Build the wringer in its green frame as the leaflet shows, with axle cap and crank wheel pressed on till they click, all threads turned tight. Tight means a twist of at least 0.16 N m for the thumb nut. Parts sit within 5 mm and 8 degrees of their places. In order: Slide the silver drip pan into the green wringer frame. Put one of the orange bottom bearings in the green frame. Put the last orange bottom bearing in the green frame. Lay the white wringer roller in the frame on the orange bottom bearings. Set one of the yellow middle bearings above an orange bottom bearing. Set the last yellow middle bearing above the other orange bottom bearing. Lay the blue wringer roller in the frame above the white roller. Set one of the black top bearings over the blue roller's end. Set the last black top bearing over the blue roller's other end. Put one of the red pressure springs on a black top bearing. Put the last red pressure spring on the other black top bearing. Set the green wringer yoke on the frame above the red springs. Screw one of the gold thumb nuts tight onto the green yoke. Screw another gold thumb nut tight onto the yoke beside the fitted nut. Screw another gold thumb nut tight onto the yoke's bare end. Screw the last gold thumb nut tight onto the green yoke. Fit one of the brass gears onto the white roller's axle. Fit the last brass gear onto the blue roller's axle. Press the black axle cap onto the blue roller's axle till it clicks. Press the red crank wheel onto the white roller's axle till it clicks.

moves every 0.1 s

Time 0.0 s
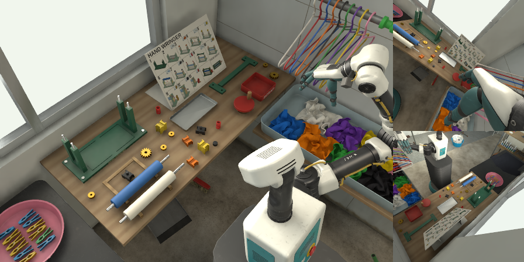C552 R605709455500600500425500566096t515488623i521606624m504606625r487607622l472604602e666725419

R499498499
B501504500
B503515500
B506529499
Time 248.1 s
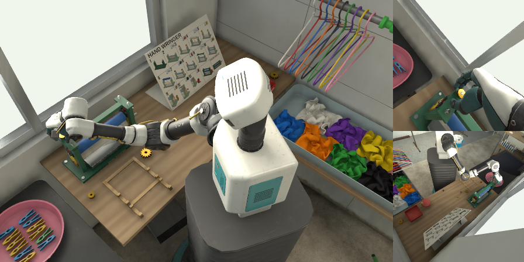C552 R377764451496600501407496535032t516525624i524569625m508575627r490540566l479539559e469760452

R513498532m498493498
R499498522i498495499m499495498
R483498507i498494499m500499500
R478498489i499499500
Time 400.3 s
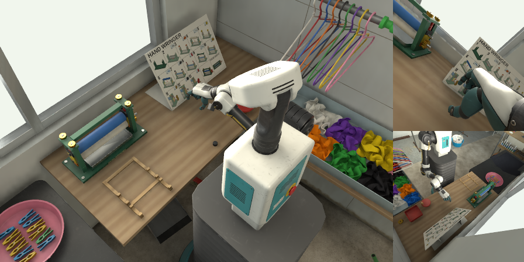C552 R507789523472594520423466554039t515510624i515584625m506543575r490540566l479539560e585779444

B497468433
B498471441
B499477453
B499483465
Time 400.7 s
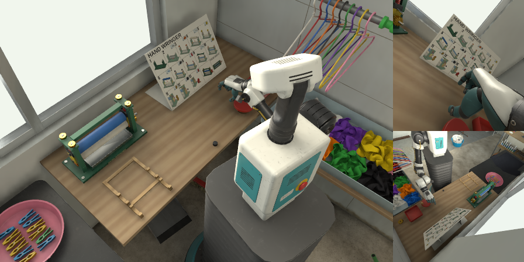C552 R540789536475594524433466566039t515510624i515584625m506543575r490540566l479539560e605780445

B500491479
hold
hold
hold
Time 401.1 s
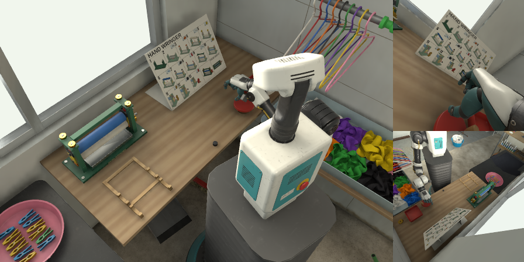C552 R544789536476594525435466568039t515510624i515584625m506543575r490540566l479539560e608780444

hold
hold
hold
hold
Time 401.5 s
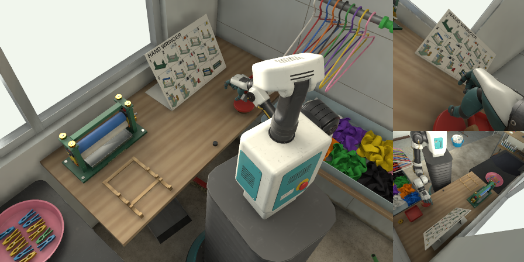C552 R544789537476594525435466568039t515510624i515584625m506543575r490540566l479539560e609779444

hold
R507491505501499496500t500498500i500501500
R518484513502498492500
R530479522503497488500
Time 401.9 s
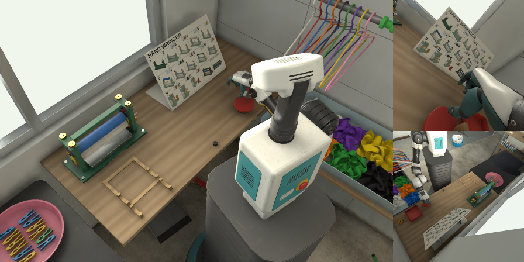C552 R549785540483595526431469566040t515509624i515585625m506543575r490540566l479539560e612778448

R537481528503496485500
R542488532505495484500
R543497534506495484500
R542507534507496485500
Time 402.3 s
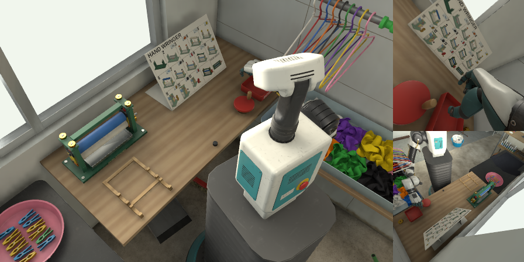C552 R567783555502595532422481559041t515508624i515585625m506543575r490540566l479539560e624768460

R542512535508496486500
R540517535510497486500
R539519536511497486500
R538521536512498486500
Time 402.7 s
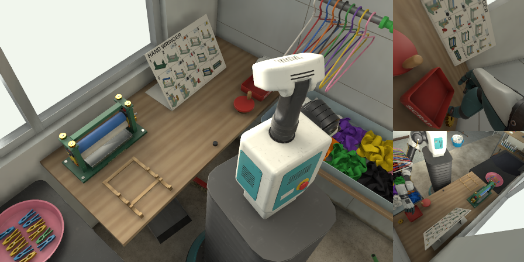C552 R585790570518588545416490553041t515508624i515585625m506543575r490540566l479539560e628763465

R538522537513498485500
R536523537513499485500
R534523536513500486500
R527519529511500488500
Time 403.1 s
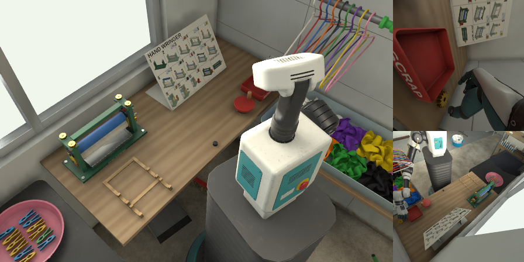C552 R600799587533573559414497551041t515508624i515585625m506543575r490540566l479539560e622763468

R519514520509500491500
R510507511506500494500
hold
hold
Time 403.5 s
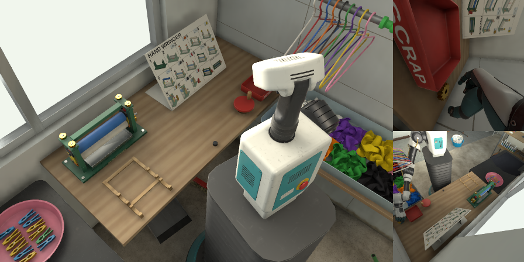C552 R604802591538567564414500551041t515508624i515585625m506543575r490540566l479539560e618763471

hold
hold
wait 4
R500497498
R501497498
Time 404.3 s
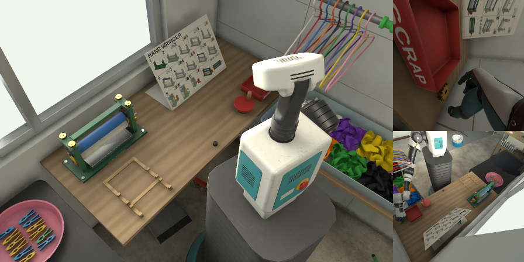C552 R604802591538567564414500551041t515508624i515585625m506543575r490540566l479539560e618763471

hold
hold
hold
R500510500
R500521500
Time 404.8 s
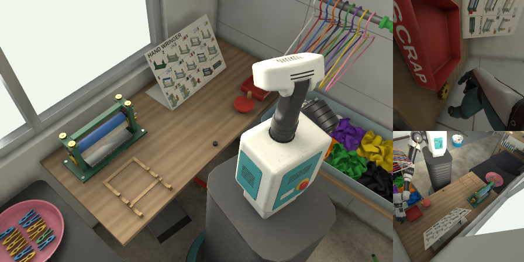C552 R605803591538567564414500551041t515508624i515585625m506543575r490540566l479539560e618763471

R500523500500500501500
R499516500
R500508499
hold
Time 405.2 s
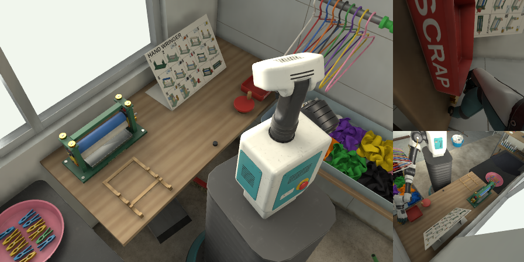C552 R605812592538567564414500551041t515508624i515585625m506543575r490540566l479539560e614764472

hold
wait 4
Rt500512500i499488500
hold
Rt500511500i500489500
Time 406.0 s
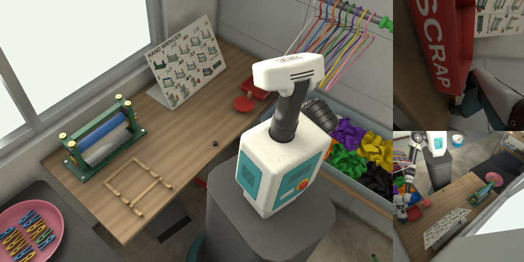C552 R605812592538567564414499551029t514516624i514576625m506543574r490540566l479539560e614764472

Rt501499500i501498500
Rt501509498i502489498m500500498r500500498l500500499
Rt502520496i503478495m500500497r500500497l500500497
Rt502527494i503474493m500500497l501500497
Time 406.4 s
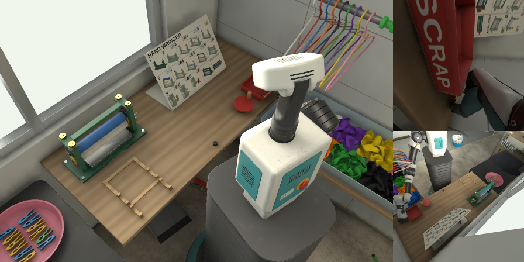C552 R605812592538567564414499551025t515518624i516573625m506543573r490540565l479539558e614764472

Ri503476493m500500497r500500497l501501497
R499491498t503529492i503474492m500500497r500500497l501501497
R499479498m500500497r500500497
R492466497499500503500t502521495i502481495m500500497r500500497l500500498
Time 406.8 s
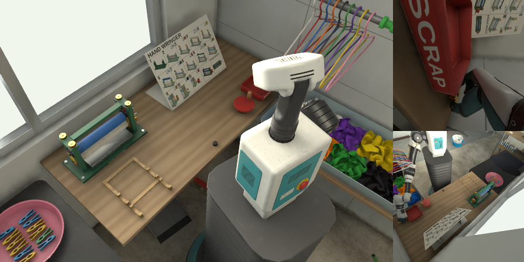C552 R605809592538567564414499551023t515519624i516572625m506543569r490540561l479540555e616764471

R478458492496499509500t501512498i501488498m500500497r500501497l500500498
R462459487493499515500t501515497i501485497m500500497l500500498
R450467482491498518500t501518496i501483496m500500497r500501498l500501498
R442475480490497520500t501521496i502480495r500501498
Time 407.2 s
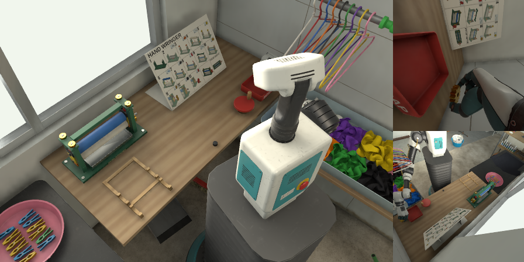C552 R591794587524578558414489550024t516519624i515573625m506543565r490541558l479540552e619763471

R439480479489496520500t501523495i503477494m500501498
R439481479489496519500t502526494i504475493r499501499l500501499
R439481478490496518500t502527493i504474492m500501499r499501499
R440482478490496518500t501526493m500501499r500502499
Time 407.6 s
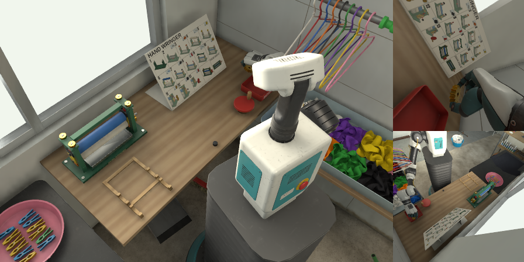C552 R565788578498589546417473549024t516519624i516572625m506544563r490542556l478542551e611765471

R441483478490496518500i502475492
R447484480490496516500
R456486483492496513500
R471491489495497508500t503525494i504476493
